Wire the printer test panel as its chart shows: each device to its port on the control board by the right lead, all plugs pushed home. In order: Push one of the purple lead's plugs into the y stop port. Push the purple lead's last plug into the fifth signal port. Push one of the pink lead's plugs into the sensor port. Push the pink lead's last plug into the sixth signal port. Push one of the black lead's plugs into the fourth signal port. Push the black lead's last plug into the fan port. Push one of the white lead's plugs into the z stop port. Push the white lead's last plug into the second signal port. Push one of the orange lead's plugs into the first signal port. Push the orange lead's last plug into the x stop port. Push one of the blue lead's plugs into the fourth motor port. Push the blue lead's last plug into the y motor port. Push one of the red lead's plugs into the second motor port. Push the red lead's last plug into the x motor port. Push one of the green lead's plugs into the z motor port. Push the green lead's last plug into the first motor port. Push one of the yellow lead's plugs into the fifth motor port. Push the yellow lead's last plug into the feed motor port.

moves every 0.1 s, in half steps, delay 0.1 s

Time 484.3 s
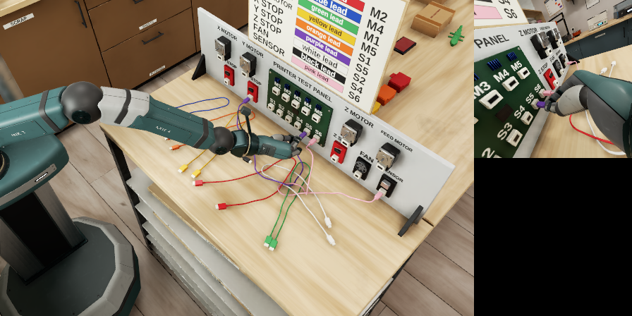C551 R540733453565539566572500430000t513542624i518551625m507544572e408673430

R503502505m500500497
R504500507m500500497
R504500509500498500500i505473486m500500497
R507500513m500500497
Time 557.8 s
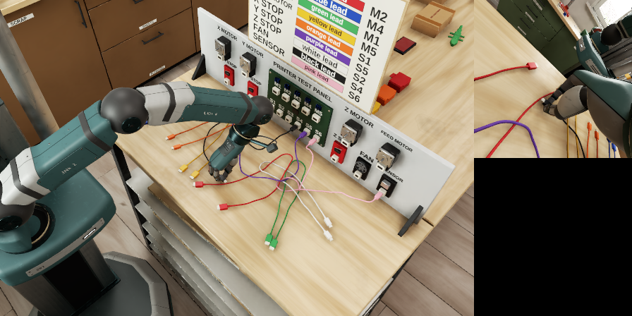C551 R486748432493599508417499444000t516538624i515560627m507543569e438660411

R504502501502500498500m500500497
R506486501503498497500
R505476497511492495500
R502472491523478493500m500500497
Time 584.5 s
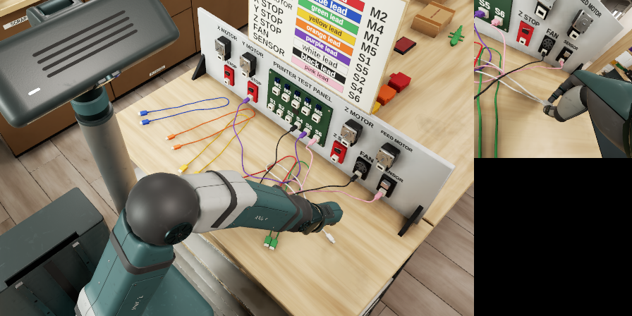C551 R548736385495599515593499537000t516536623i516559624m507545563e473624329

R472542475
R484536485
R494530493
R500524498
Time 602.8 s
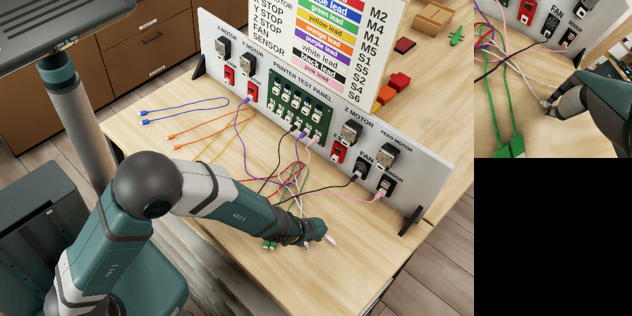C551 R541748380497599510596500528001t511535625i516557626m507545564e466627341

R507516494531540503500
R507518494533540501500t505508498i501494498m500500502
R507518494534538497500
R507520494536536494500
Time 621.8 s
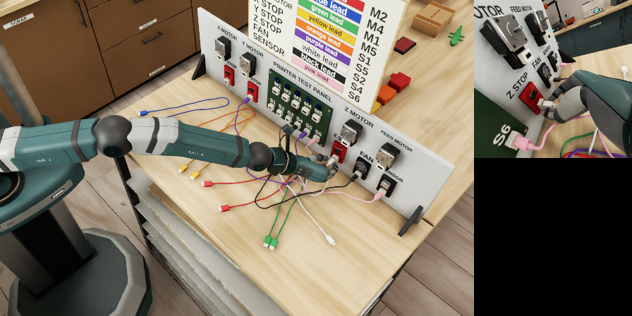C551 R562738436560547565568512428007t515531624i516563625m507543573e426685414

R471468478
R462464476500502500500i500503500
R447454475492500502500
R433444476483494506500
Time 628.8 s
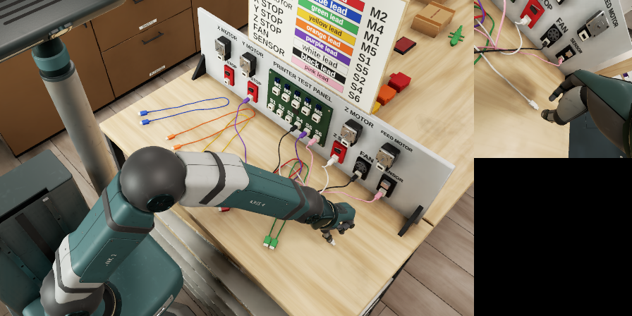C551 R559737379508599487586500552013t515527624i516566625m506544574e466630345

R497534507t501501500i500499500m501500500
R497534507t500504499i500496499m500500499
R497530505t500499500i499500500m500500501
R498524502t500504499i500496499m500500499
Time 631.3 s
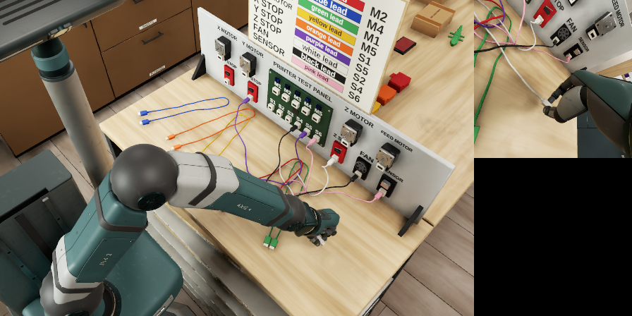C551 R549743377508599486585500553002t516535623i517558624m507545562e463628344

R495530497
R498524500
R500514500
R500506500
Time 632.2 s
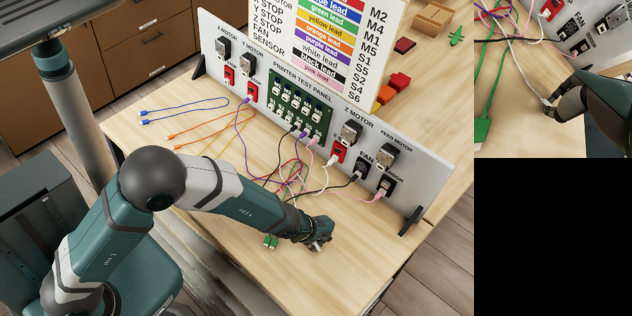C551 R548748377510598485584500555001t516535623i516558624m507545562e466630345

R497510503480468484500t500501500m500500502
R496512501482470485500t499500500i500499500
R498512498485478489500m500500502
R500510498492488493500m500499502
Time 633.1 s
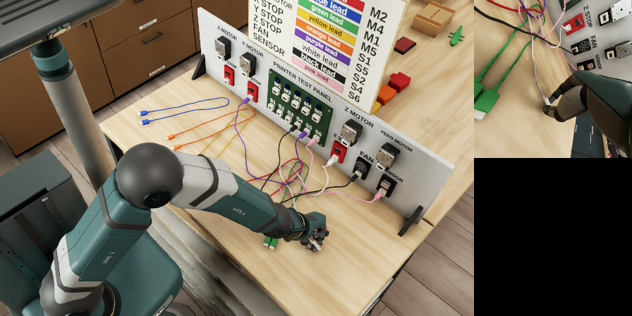C551 R548748377527593475567500574001t517536623i516560625m507544566e465629346

R502508498i500501500m500500499
R500498498t500497500i500503500m500500499
R502486498t500496500i500504500
R502468498
R500456500500498498500t500496500i500503500m500500502
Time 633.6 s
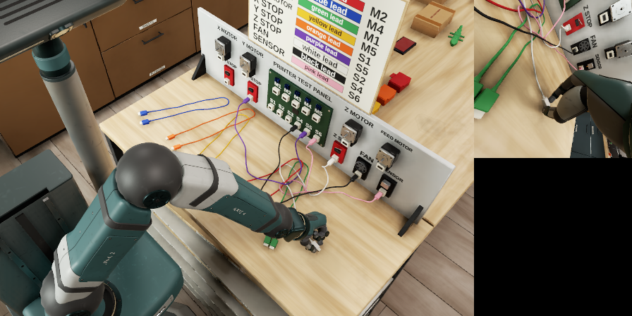C551 R548747377527593475568501574005t517533623i516562625m507544566e464629346

R498460500t499496501i499503501m500501504
R500470500500500500500t499496501m499500504
R500484500m499501504
Ri500501500m500500502
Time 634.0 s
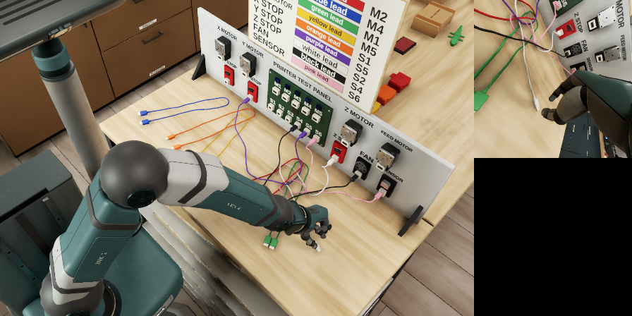C551 R548739377528593475567500574012t516529624i515566625m507544569e460626344

Rm500500502
Rm500500502
R500498498500502502500t499499500m500500502
R502494498506508507500m500500502
R502486500511518514500
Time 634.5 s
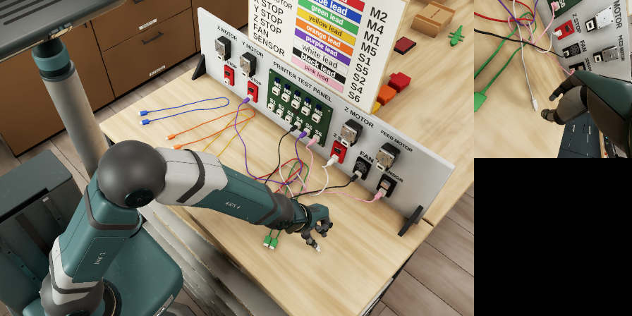C551 R548738377527593475567500574013t516527624i515567626m506544572e459625344

R502476500519534522500
R503470497523546530500m500500501
R503468495526554535500
R503468495524558536500
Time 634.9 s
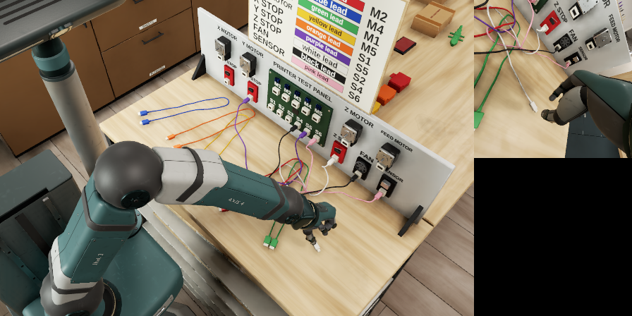C551 R548735377511597481579503561014t515527624i515567626m506544573e458625343

R503474495524562536500
R503480495522564534500
R503488495517564533500
R503492495515564532500
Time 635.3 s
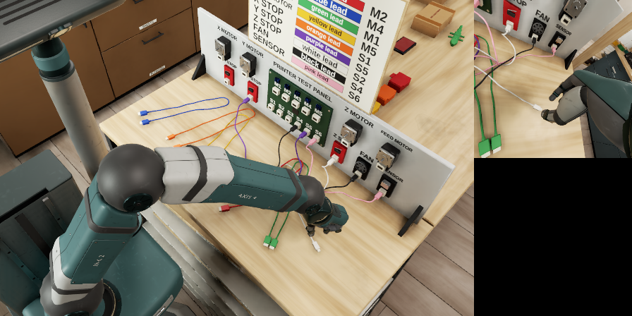C551 R547729377478598503596521519014t515527624i515567626m506544574e460625342

R501498496513564530500
R501502496511566530500
R501502496508566529500
R499502496504566530500
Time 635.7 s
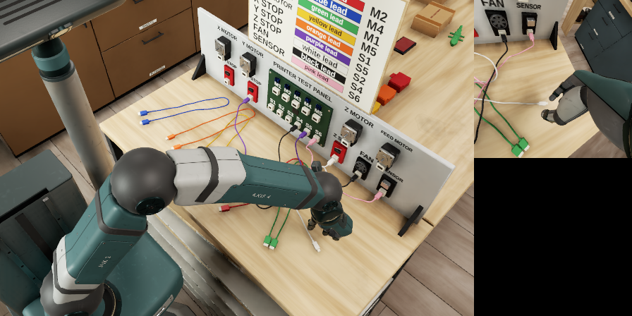C551 R547728377463589526588542478014t515527624i515567626m506544574e464628343

R497500497502566528500
R498502498500566527500
R498500498495566526500
R496502501493566524500
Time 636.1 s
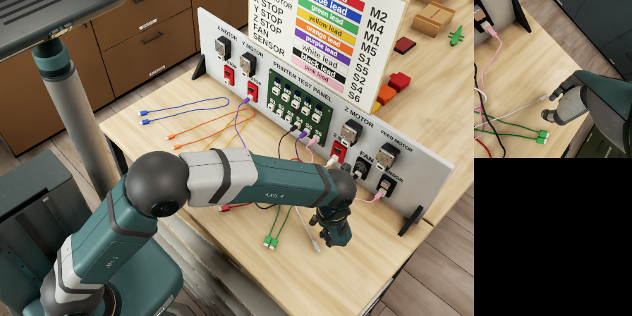C551 R546728377464581546557558442014t515527624i515567626m506544574e469631344

R496500501489564523500
R494500501487562523500
R495500503484562522500
R495500505480562521500
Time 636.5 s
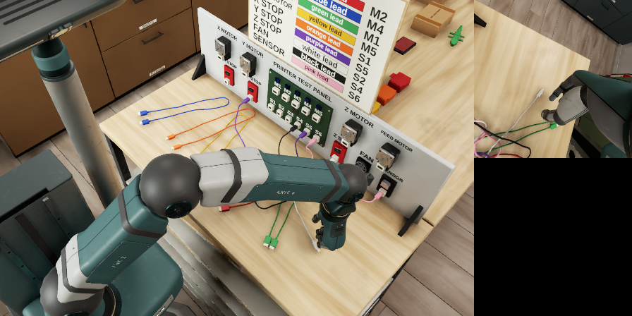C551 R546728378474580555514559421014t515527624i515567626m506544574e473635346

R495502505478560521500
R497504505474558520500
R499508506471558519500
R500512508469556517500
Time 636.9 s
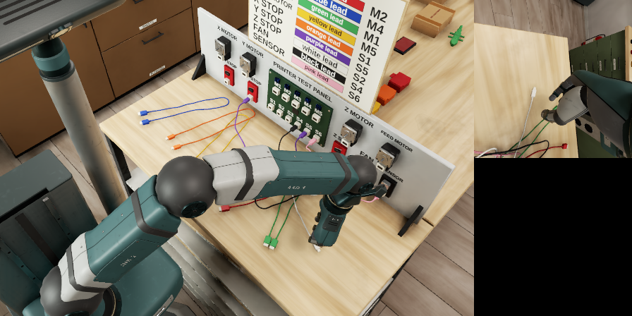C551 R545728379486585550469544416014t515527624i515567626m506544574e478642349

R500518508467556515500
R500524508462554514500
R500528510462550512500
R502526510463544510500
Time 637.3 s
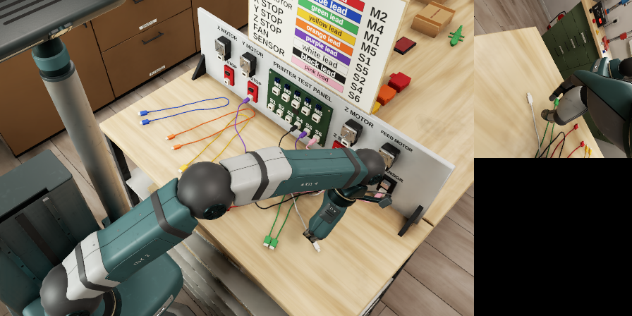C551 R546731380493594534437523426014t515527624i515567626m506544574e485653355

R501520506471534506500
R501514504479522505500
R500508500490512502500
R500504500496504501500
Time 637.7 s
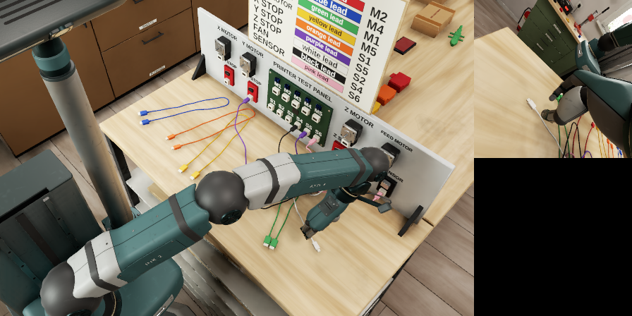C551 R546736381494599511416501446014t515527624i515567626m506544574e491665359

hold
hold
R505512493
R508524488502502500500
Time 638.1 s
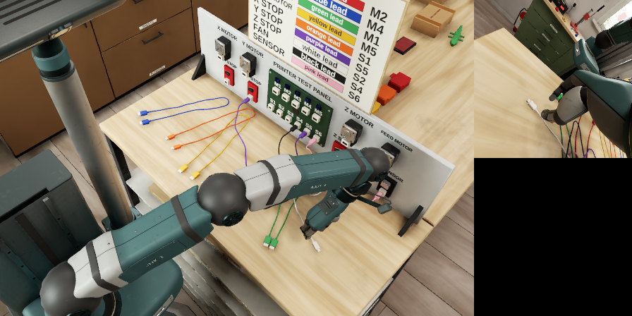C551 R546737381494599509415500447014t515527624i515567626m506544574e491667359

R509534486
R508534488500502500500
R505530493500502500500
R503526495
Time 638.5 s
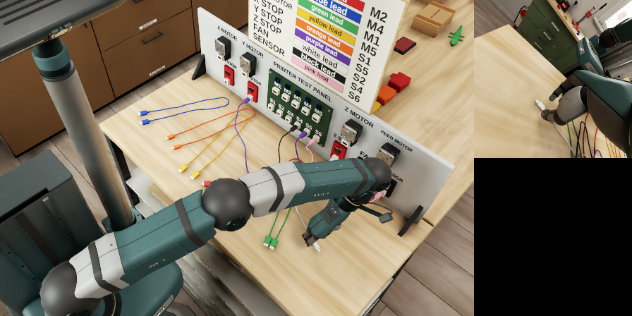C551 R548743378494599510414500448014t515527624i515567626m506544574e493670358

R502522498
R500520500
hold
hold
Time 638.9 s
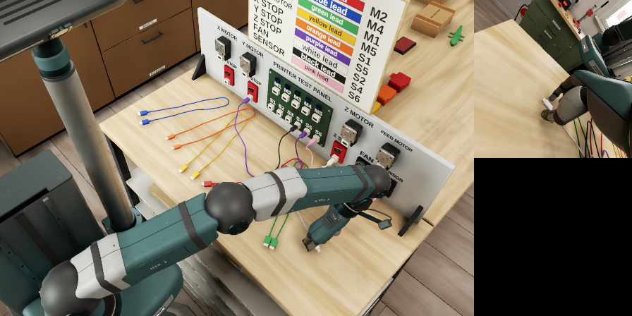C551 R548748378494599510414500449014t515527624i515567625m506544574e494672358

Rt500504500i500496500
R500506500
hold
Rt500503500i500495500
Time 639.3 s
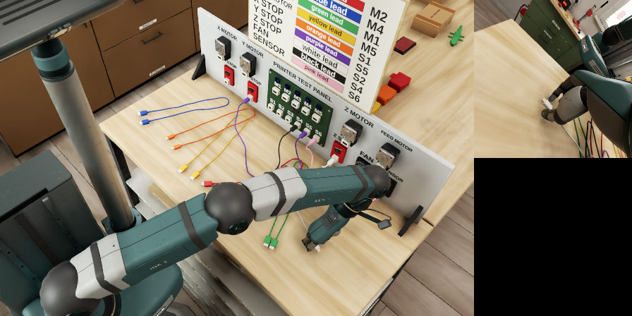C551 R548748378494599510414500449011t515529624i515566626m506544574e494672358

Rt500503500i500495500
Ri500494500
Rt500503500i501493499
Rt500503500i501492499
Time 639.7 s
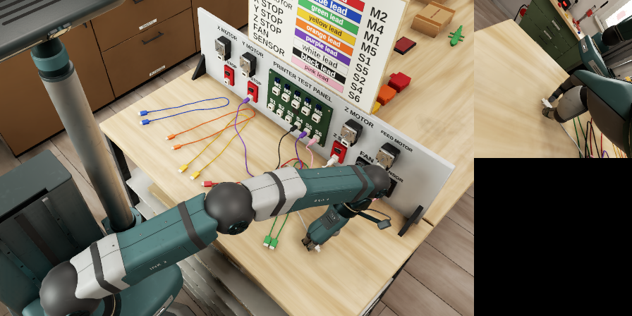C551 R548748378494599510414500449006t515533624i515563626m506544574e494672358

Rt500503500i501492499
Rt500503500i501492499
Rt500499500i501493499
Rt500503499i501493498
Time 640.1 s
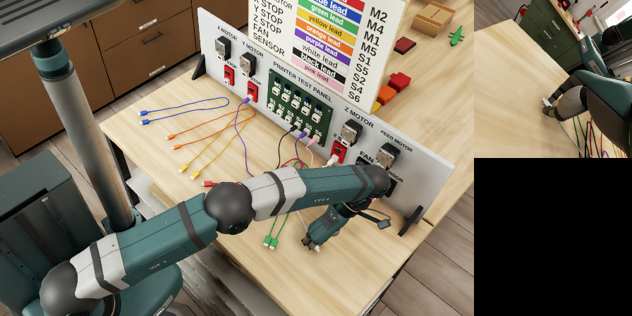C551 R548748378494599510414500449002t515535624i515560627m506544574e494672358

Rt501507498i502489496m500500497
Rt501510497i502487495
Rt501510497m500500497
R502508500t501511497m500500497
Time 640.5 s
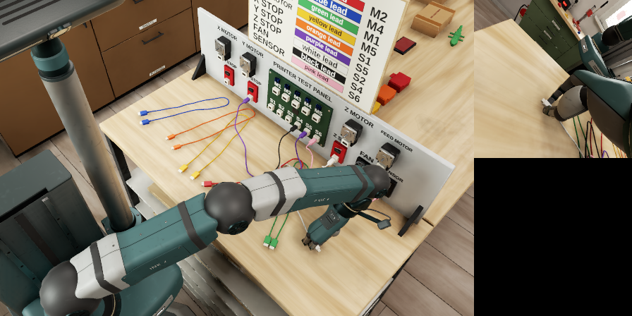C551 R548748378494599510414500449001t515535624i516558626m506544572e494672358

Rm500500497
Rt501510497m500500497
Rm500500497
R502500500
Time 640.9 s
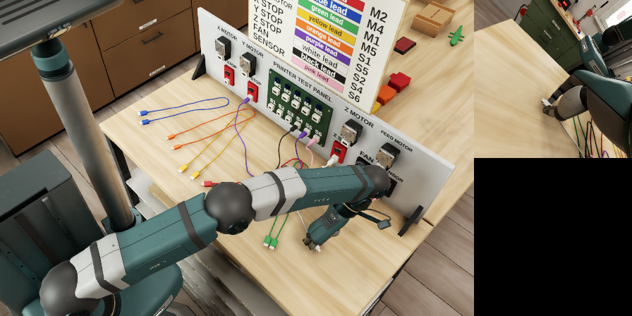C551 R548748378494599510414500449000t515536624i516558626m507544568e494672358

R502484500502500498500m500500497
R500474500509492496500
R496474499521478493500m500500497
R493482497532462489500
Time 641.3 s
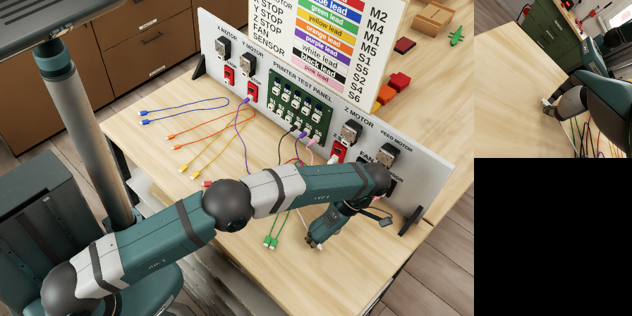C551 R548745378495599512415502447000t515536624i516558626m507544566e493669358

R495486497540450485500
R493486495541440483500
R493486495541436481500
R493488497537434480500
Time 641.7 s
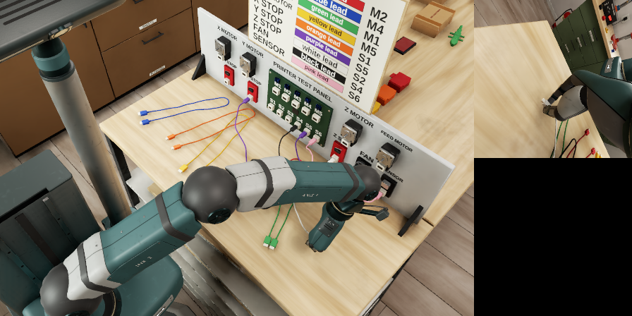C551 R547742378494591540443530423000t515536624i516558626m507544564e486653353

R494490499532434479500
R496492499528432478500
R496494501524430476500
R496496501521430475500
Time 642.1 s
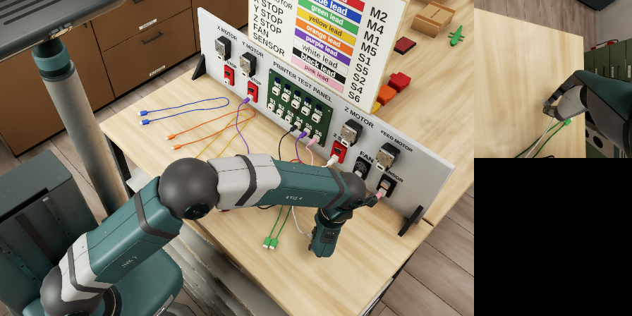C551 R546740378485583554484552416000t515536624i516558626m507544564e478641348

R495496503517428474500
R495496503512426471500
R495498505510426469500
R495500505505426468500
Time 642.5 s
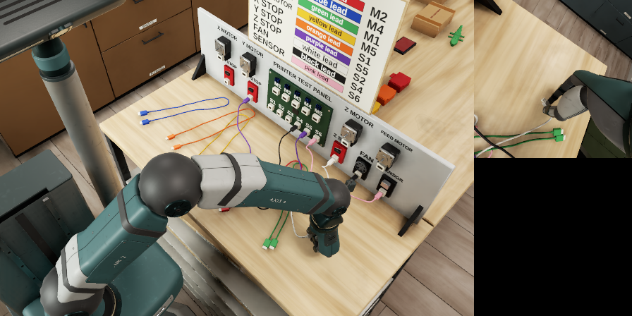C551 R544739379470580552544560433000t516536624i516558626m507544564e472635346

R495502505501426469500
R493504506497426468500
R492504508492426465500
R492506508490426463500
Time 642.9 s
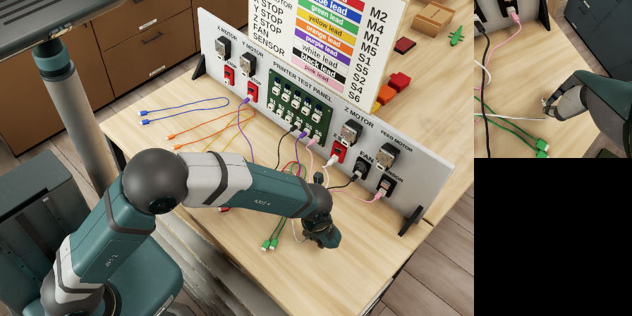C551 R543740379466587537580547463000t516536624i516558626m507544564e467630344

R490508508486426462500
R488508509482426463500
R486510509479428462500
R486512509479434462500
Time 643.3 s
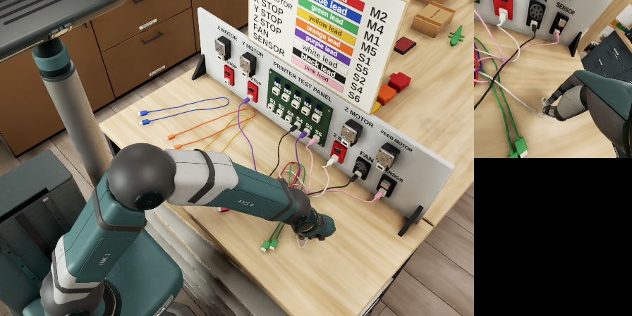C551 R541742380480598508597518515000t516536624i516558626m507544564e463627344

R488512509480442463500
R491514506481458471500
R493518504488474482500
R496524501494488491500
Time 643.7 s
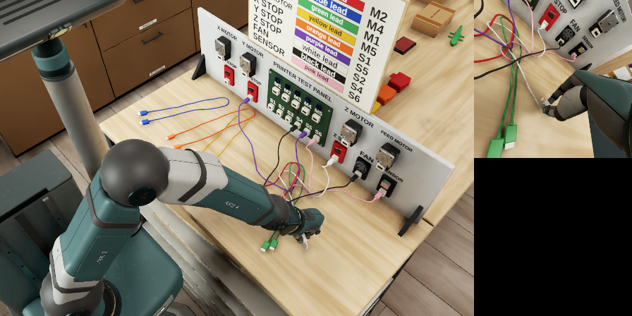C551 R540744381502600493588501547000t516536624i516558626m507544564e460626345

R498526500
R500520500t502511496i502490497m500501499
R498510500t501509497i502488496
R498510500
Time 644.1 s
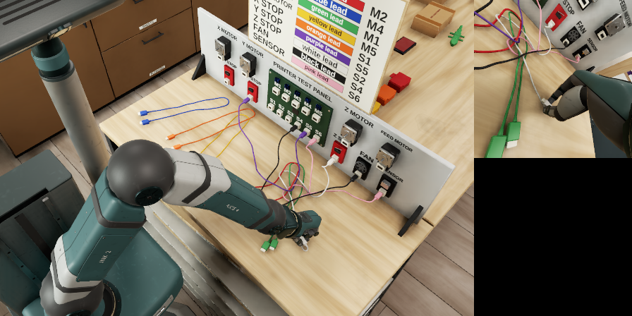C551 R540748381507599491585499552000t515536624i516557625m507545564e462627346

hold
R498510500498500502500
hold
hold
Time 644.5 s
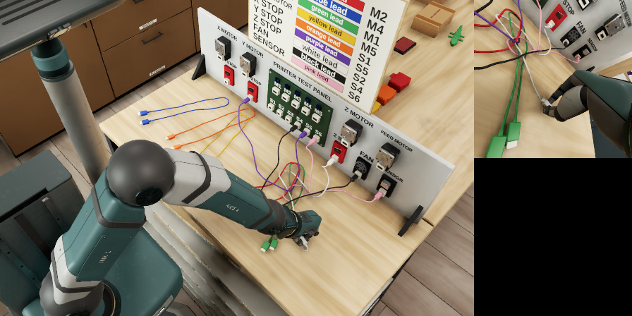C551 R540748381507599491585498552001t515535624i516557625m507545563e462627346

R498510498500502502500
R498512498506510507500t501508498i502491497
R500514498513522512500t501507498i501492497
R502514498519532512500t501506499i501493498
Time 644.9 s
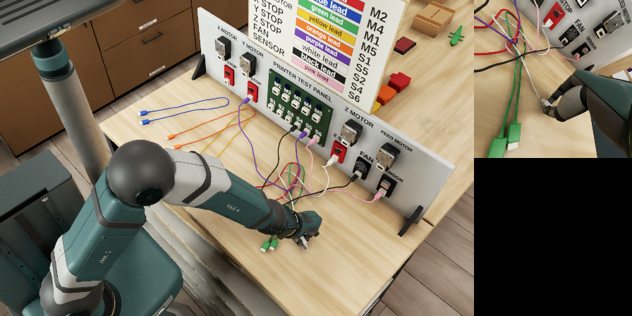C551 R540748381506600492587499550001t515535624i516557625m507545563e462628346

R502516498523538513500t502505499i501494499m500499501
R503516497525540511500i501495499m500499502
R505516495526540509500
R507516494528542506500t504506499m500500502
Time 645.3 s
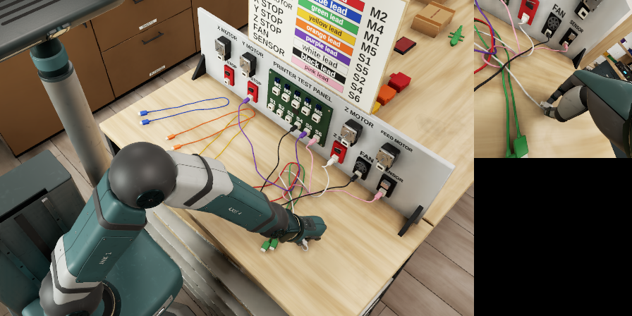C551 R541748381498599510597500524002t511534624i516556626m507544564e463628346

R507518494529542504500m500500502
R507518494531540501500t504506499
R507520496533538499500m500500502
R507520496534538497500
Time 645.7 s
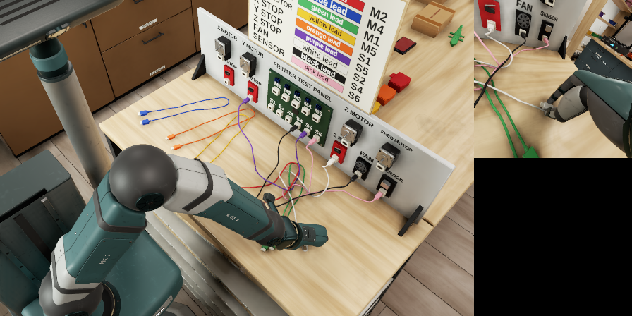C551 R542748380501595531600501495002t511534624i516556626m507544566e464628344

R507522496536536494500
R507524494537534490500t504505499
R507524494536532488500
R508524492538530486500
